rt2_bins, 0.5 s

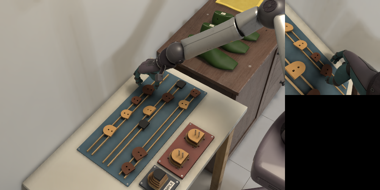R 672 -31 45, 2 0 -100, 97 24 2, 52, tips 15 13 125, 23 81 126, 6 81 125, -10 40 66, -21 39 59. Base. Camera 29 710 1211, 42 -46 -78, -79 -61 -6

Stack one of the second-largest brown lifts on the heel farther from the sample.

0 129 129 113 128 128 128 116 128 128 128 128 128 128 128 128 128 128 128 128 128 128 128 128 128 128
